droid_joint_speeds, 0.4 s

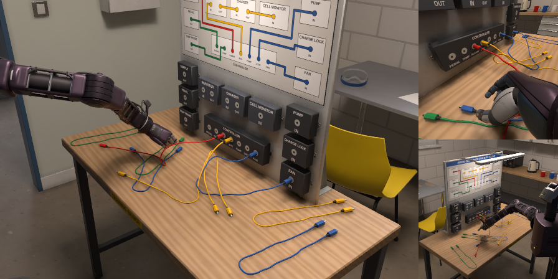R joints 51 80 -88 83 28 -55 172, 420 -604 871, 62 -19 -76, -42 -90 -12, 15, tips 13 20 104, 13 59 106, 6 36 62, -8 33 55, -18 33 50. Torso joints 712. Base. Camera -922 -939 1568, 89 12 -45, 14 -99 0

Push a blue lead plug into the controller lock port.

[-0.27, -0.09, 0.28, -0.09, -0.10, -0.04, 0.00, 0.82, 0.000, 0.000, 0.000, 0.000, 0.000, 0.000, 0.000, 0.000, 0.000, 0.000, 0.000, 0.000, 0.000, 0.000, 0.000, -0.004, 0.000, 0.000, 0.000]
